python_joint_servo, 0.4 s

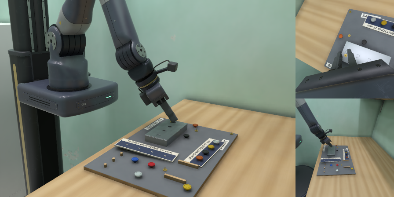R joints 8 41 111 78 27 57, 494 40 48, 40 39 -83, 70 -72 0, 20. Torso joints 473. Camera 934 -668 355, -58 76 -29, 80 61 2
arm.servo_j([0.136, 0.710, 1.938, 1.366, 0.467, 0.987])
arm.gripper.move(0.020)
torso.move(0.473)

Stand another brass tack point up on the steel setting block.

arm.servo_j([0.106, 0.694, 1.801, 1.065, 0.537, 1.272])
